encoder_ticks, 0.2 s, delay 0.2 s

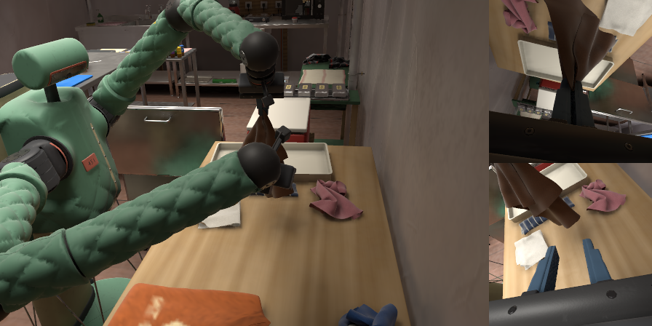R joints 105 68 -90 97 141 -67 -46, 774 -351 290, 13 82 -56, 96 -24 -13, 33. L joints 135 -4 -118 72 -53 109 -31, 740 -145 381, 0 51 -86, -100 0 0, 3. Torso joints 504. Base. Camera 799 -1165 746, -10 88 -46, 99 9 -4
3246,2819,1024,3156,3654,1280,1524,33,3587,2008,708,2870,1441,3285,1692,3,504,0,0,2048

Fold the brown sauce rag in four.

3211,2811,1053,3148,3758,1266,1361,33,3589,1995,697,2865,1431,3307,1684,5,505,0,0,2048
